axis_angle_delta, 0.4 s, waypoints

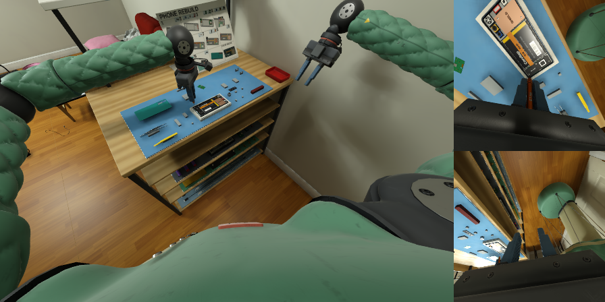R 614 -455 157, -20 46 -86, -91 -41 0, 34. L 712 -8 84, 0 1 -100, -91 42 0, 12. Base. Camera 130 -21 506, 54 -13 -83, -24 -97 0

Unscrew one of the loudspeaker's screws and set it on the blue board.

right position: 0.0 0.0 0.0
left position: 0.0 0.0 -0.2; rotation: 0.00 0.00 1.00 51.8; gripper: 0.0
base: 0.0 0.0 0.0
